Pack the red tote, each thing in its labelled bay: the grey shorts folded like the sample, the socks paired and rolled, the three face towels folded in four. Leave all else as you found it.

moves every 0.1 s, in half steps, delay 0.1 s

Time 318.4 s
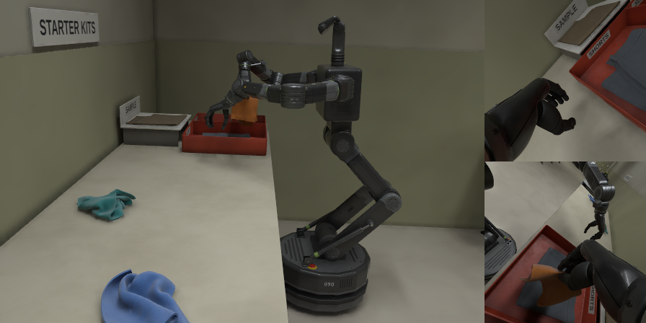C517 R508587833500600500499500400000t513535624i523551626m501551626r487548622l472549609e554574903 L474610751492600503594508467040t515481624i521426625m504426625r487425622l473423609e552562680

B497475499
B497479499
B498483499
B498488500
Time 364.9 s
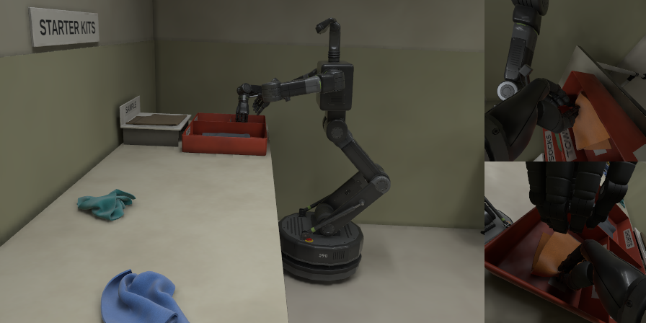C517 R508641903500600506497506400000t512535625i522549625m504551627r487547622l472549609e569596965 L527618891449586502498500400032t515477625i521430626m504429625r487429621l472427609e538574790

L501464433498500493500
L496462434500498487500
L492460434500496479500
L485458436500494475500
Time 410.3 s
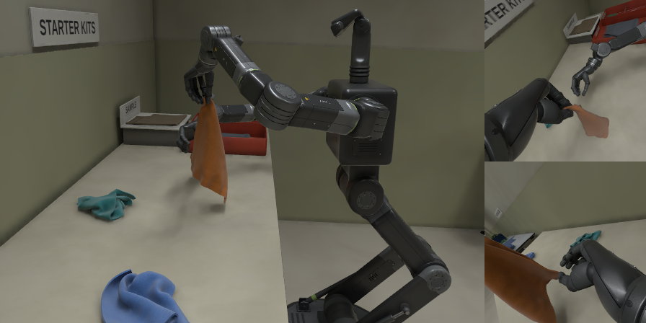C517 R458599624523541412403500475013t516535623i521562625m504565625r487565622l472567610e533585719 L471555596513598512569500428000t516463626i522450626m504448627r488453622l472451609e522545518

R495508469500488500500
R497510470500488500500
R501510471500490500500
R503508472500492500500
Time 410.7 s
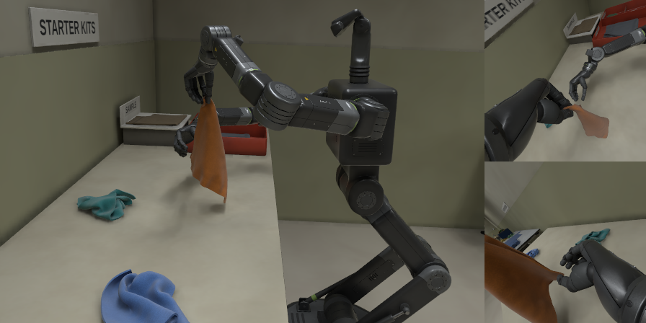C517 R457601617531540414406501467020t515530625i521564626m504565625r487565622l472567610e530587713 L471555596513598512569500428000t516463626i522450626m504448627r488453622l472451609e522545518

R509510473500494500500
R512508475499496502500
R516508478499496502500
R514506482 L504498501
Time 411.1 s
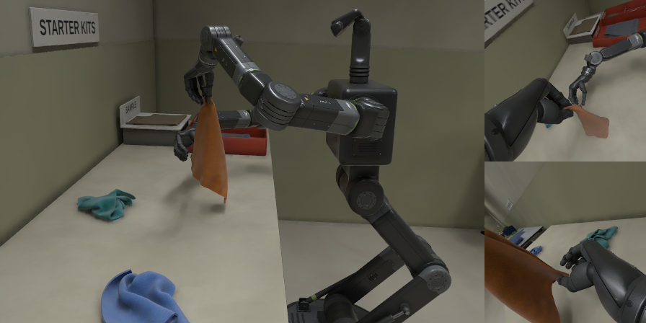C517 R458604612534540415407500463020t515530625i521564626m504565625r487565622l472567610e528589709 L471555596513598512569500428000t516463626i522450626m504448627r488453622l472451609e522545518

R511506487500498500500
R509504490
hold
hold
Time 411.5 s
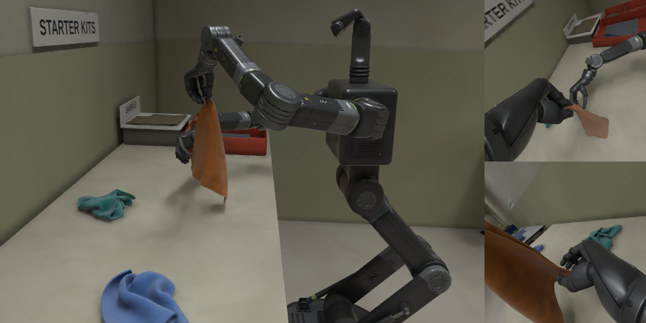C517 R460605610535540415408500462020t515530625i521564626m504565625r487565622l472567610e528590708 L471555596513598512569500428000t516463626i522450626m504448627r488453622l472451609e522545518

hold
hold
hold
hold
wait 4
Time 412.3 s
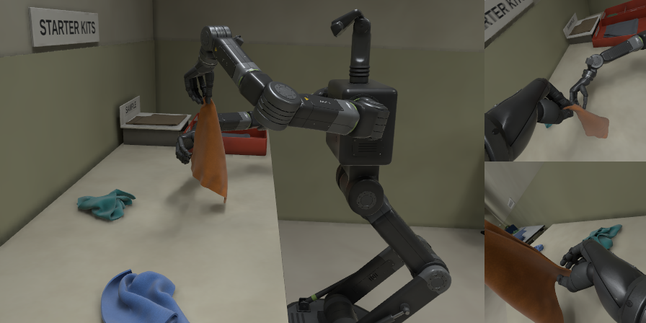C517 R460605610535540415408500462020t515530625i521564626m504565625r487565622l472567610e528590708 L471555596513598512569500428000t516463626i522450626m504448627r488453622l472451609e522545518

hold
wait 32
Rt500506500i500495500m500496501r500495500l500494500
R501496503
Rt500506500i500494500m500495500r500494500l500494500
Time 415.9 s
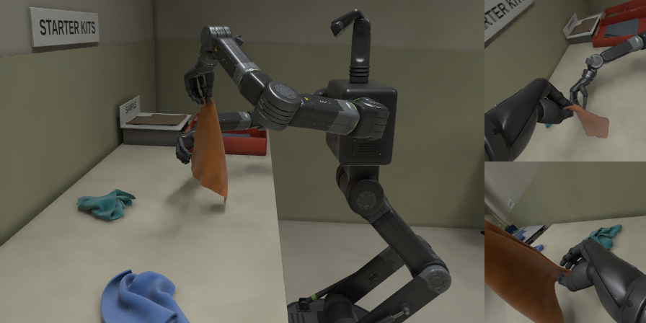C517 R460605610535540415408500462015t515532625i521561626m504563626r487562622l472563610e528590708 L471555596513598512569500428000t516463626i522450626m504448627r488453622l472451609e522545518

Rt500506500i500494500m500494500r500494500l500494500
Rt500505500i500494500m500494500r500494500l500494500
Rt500506500i500493500m500494500r500494500l500494500
Rt500508499i500492499m500494499r500494500l500494499
